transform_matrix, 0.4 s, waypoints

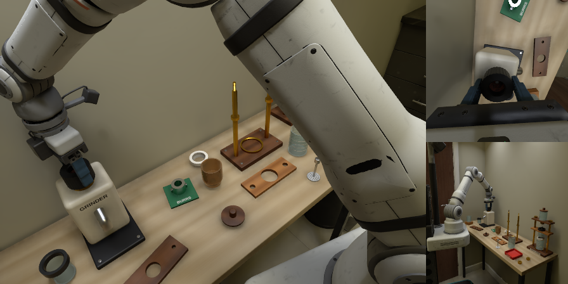R 474 415 201, 0 0 -100, -88 -48 0, 58. Camera -11 274 608, 72 -24 -65, -37 -92 -7
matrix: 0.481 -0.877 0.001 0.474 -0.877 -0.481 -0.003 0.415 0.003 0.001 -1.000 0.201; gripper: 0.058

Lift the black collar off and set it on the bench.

matrix: 0.956 -0.292 0.001 0.474 -0.292 -0.956 0.005 0.416 0.000 -0.005 -1.000 0.205; gripper: 0.048
